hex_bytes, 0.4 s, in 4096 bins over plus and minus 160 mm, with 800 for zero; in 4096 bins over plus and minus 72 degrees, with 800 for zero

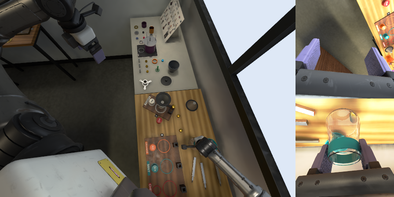R 329 785 -6, 25 97 7, -28 0 96, 55. L -216 340 325, 0 100 0, 77 0 -64, 94. Base. Head 40 69. Camera 962, 0 93 36, 100 0 0

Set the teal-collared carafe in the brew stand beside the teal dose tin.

C2B63069B8287F88A878D800800800800800800000800800800800800
